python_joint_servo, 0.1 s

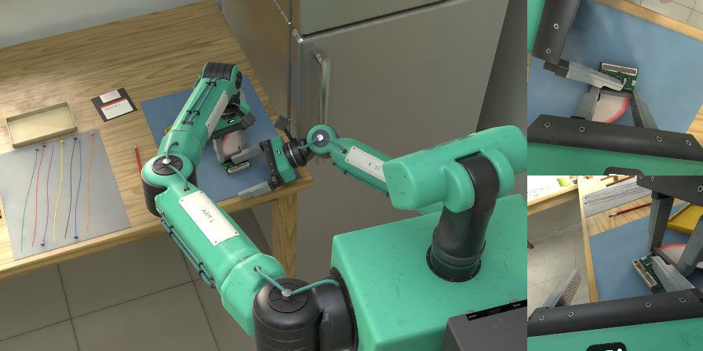R joints 46 2 -50 64 -91 50 -57, 664 189 21, 7 93 -37, 99 -10 -6, 109. L joints 81 20 -91 51 92 -89 43, 741 192 25, -16 -3 -99, -21 98 1, 47. Torso joints 586. Camera -576 450 1463, 64 -16 -75, -26 -97 -1
right.servo_j([0.806, 0.028, -0.866, 1.125, -1.582, 0.879, -1.000])
right.gripper.move(0.109)
left.servo_j([1.420, 0.353, -1.585, 0.888, 1.611, -1.555, 0.745])
left.gripper.move(0.047)
torso.move(0.586)

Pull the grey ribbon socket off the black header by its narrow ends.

right.servo_j([0.814, 0.016, -0.879, 1.068, -1.575, 0.915, -0.961])
right.gripper.move(0.110)
left.servo_j([1.429, 0.349, -1.581, 0.875, 1.616, -1.570, 0.738])
left.gripper.move(0.037)
